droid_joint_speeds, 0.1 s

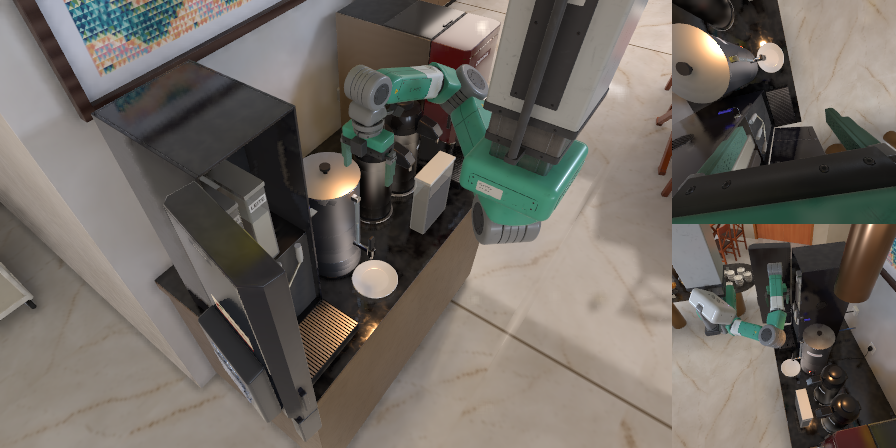R joints -41 102 -55 122 -59 112 -7, -69 319 674, 0 0 -100, 0 -100 0, 110. Torso joints 492. Base. Camera -717 -151 1396, 49 44 -75, 62 -78 -5

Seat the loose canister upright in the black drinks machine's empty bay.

[0.00, 0.00, 0.00, 0.00, 0.00, 0.00, 0.00, 0.00, 0.000, 0.000, 0.000, 0.00]
